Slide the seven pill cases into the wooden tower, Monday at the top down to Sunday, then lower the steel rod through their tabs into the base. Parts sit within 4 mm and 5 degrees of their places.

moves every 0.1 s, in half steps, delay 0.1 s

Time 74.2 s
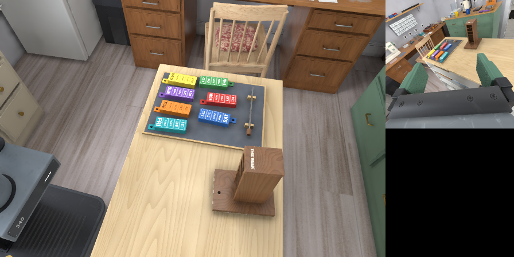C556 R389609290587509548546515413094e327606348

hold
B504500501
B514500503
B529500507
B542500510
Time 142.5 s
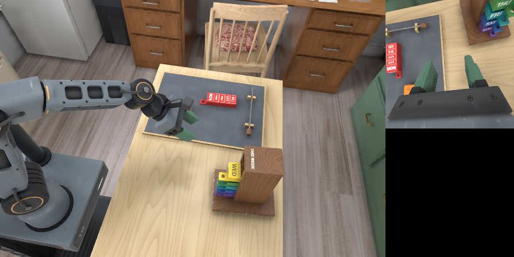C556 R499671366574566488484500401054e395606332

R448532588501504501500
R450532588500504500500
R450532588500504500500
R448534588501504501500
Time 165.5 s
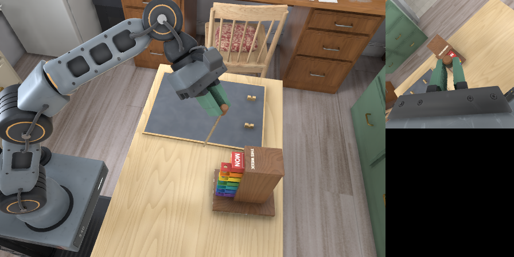C556 R513607333556566450431504428015e414612336

R524454464478482482500
R521464473484484485500
R515480484489490491500
R507490493
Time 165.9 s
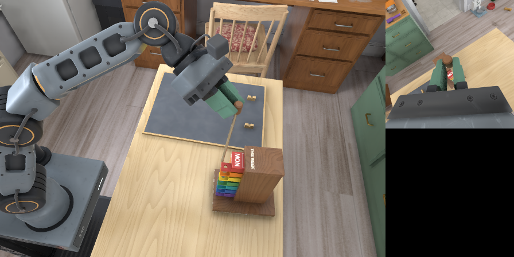C556 R518598327569552450441500419015e411611333

hold
hold
hold
R500510500500500497500
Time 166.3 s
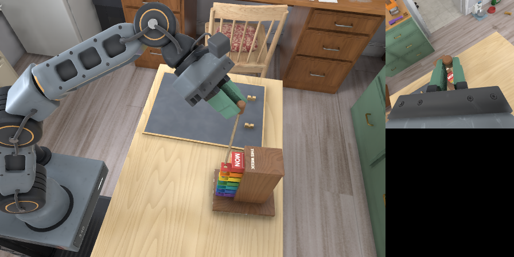C556 R519597326570550449441500419015e411611333

R501520501
R499522501500500497500
R499522501
R500520500
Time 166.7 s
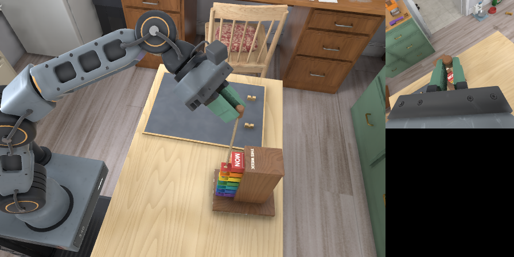C556 R519601327571549449441501419015e409610332

R500518500
R500512500
hold
hold
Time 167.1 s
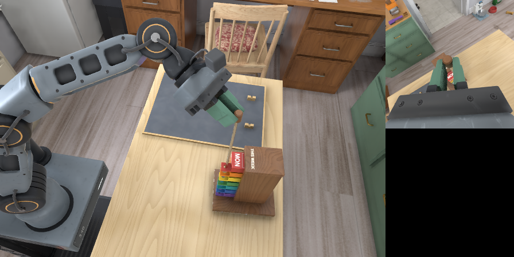C556 R519604327571549449441501419015e407609331

hold
R500520500
R500542500
R500554500
R500556500
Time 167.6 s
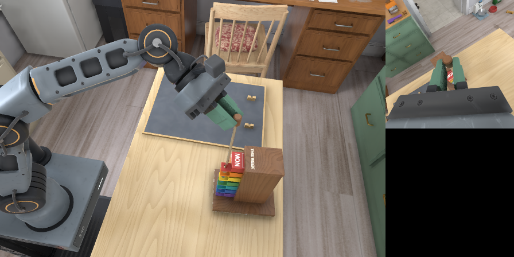C556 R519609327571549449441501419015e405608331

R500558500
R500558500
R500560500
R500558500
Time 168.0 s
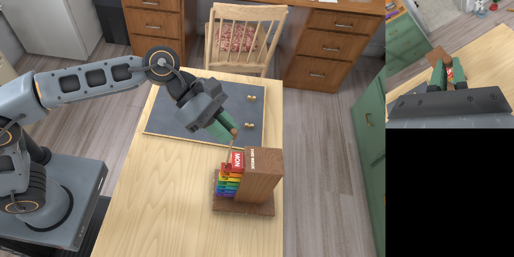C556 R519621327571549449441501419015e403608330

R500556500
R500558500
R500558500
R500556500
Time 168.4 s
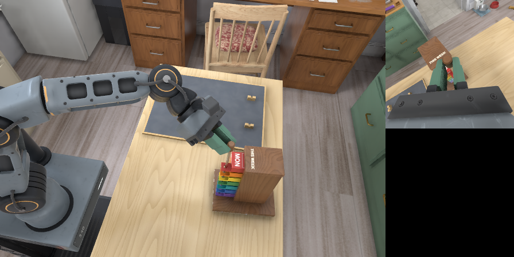C556 R519634327571549449441501419015e402607330

R500548500
R500540500
R499534499
R500530500
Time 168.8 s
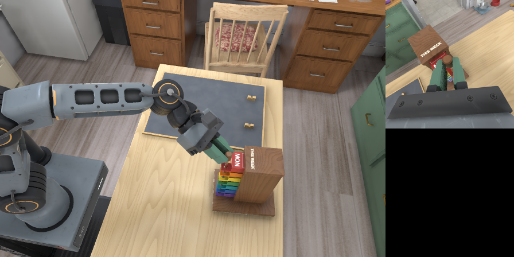C556 R519644327571549449441501419015e403608330

R500524500
R500518500
R500510500
hold
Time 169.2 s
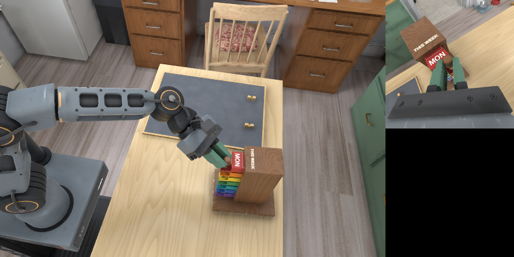C556 R519649326571549449441501419015e404608331

R500504500
hold
R500504500501500501510
R500504500501500501508
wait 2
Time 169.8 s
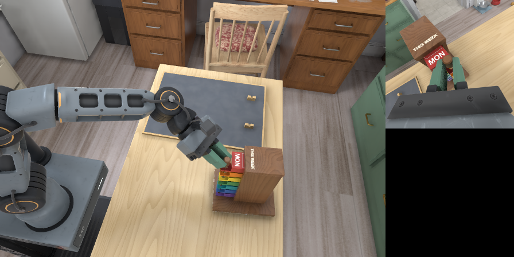C556 R519649326571548449441501419015e404608331

hold
hold
R499496501
R488482508
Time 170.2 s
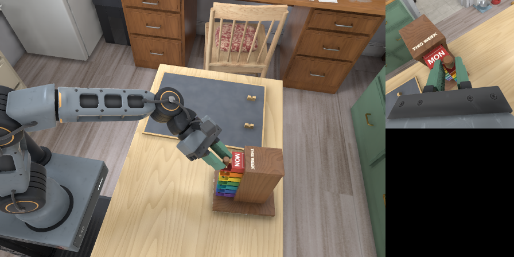C556 R518650327571549449441501419023e404608331

R474464519500500500537
R454454523
R436452525
R424454523
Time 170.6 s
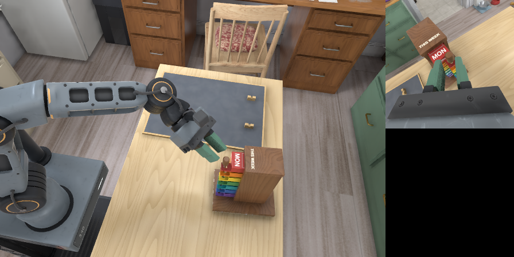C556 R513644330571549449441502419023e398607330

R421458523
R430464521
R444470516
R467482508
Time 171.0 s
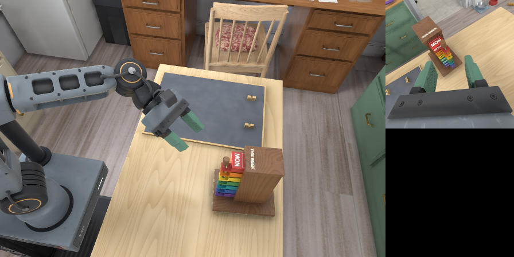C556 R497635335571549449441502419058e385605326

R484494503
R496500501
hold
hold
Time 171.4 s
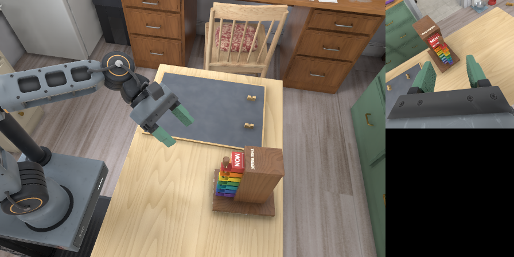C556 R493632336571549449441501419060e382605325

hold
hold
hold
hold
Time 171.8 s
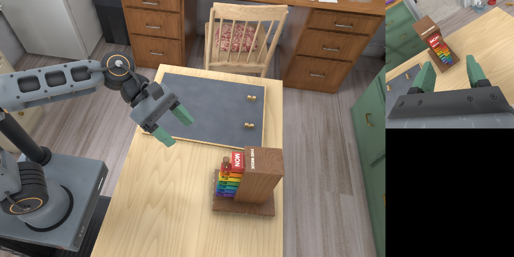C556 R493632336571549449441501419060e382605325

hold
hold
hold
